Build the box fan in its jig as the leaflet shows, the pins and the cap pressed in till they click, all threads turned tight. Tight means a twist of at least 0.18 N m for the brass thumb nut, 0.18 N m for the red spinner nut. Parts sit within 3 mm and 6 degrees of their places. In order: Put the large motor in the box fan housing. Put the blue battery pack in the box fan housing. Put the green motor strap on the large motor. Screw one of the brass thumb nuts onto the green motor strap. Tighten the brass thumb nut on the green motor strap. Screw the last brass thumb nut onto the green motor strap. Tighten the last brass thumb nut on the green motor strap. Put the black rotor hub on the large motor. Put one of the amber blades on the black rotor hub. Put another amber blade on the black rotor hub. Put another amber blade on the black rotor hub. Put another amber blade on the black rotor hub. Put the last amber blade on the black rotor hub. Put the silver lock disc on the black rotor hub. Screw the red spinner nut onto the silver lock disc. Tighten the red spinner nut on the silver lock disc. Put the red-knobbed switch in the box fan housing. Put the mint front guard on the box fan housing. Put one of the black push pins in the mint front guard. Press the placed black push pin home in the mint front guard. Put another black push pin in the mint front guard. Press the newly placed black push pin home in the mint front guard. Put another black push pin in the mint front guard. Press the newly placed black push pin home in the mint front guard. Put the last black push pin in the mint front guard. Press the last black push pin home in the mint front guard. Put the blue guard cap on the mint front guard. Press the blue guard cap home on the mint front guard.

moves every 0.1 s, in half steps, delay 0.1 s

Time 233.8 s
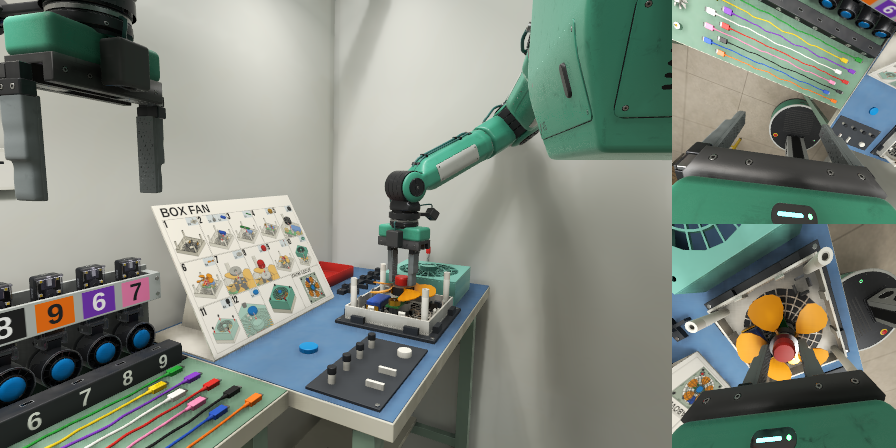C508 R534565478500600500571500429041e609470514 L444508339500600501530499595110e467472251

R501480499
R501464499
R503454500500500500489
R508458512503498500500
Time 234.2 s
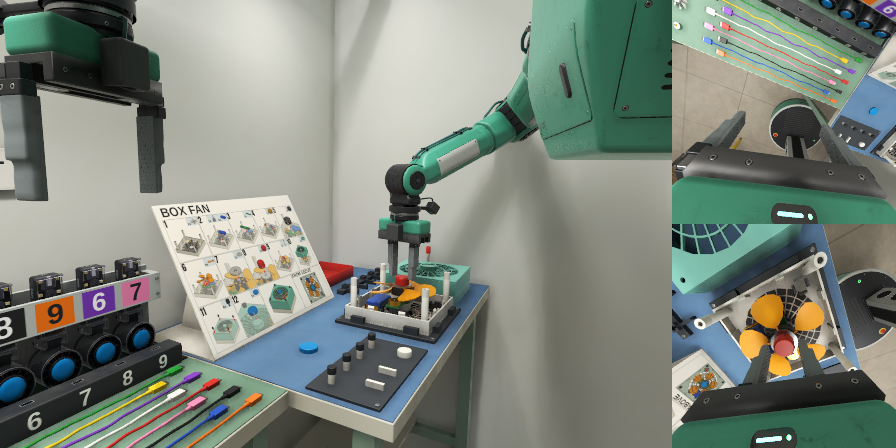C508 R534560478500600500571500429041e610467514 L444508339500600500530499595110e467472251

R514470528503496500500
R522482551504492499500
R529490571506488497500
R538496590507486496500
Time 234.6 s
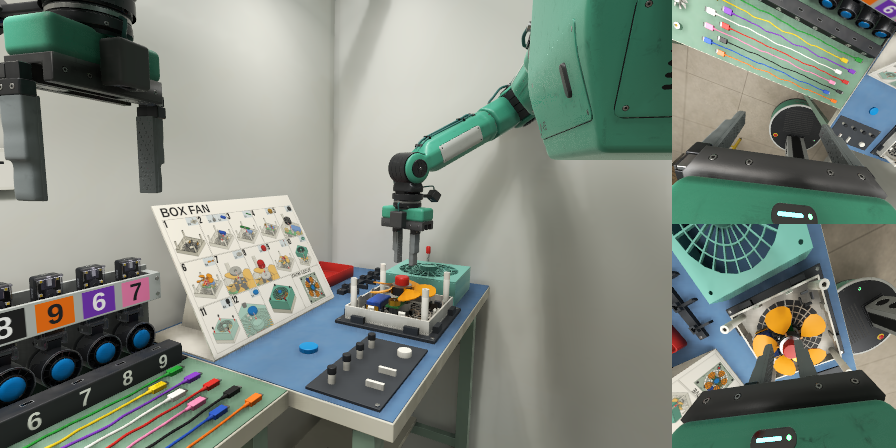C508 R537555486501600503573501432030e612458515 L444508339500600501530499595110e467472251

R544498598507484496500
R548500606507484496500
R547500608510484496500
R547498611510484496500
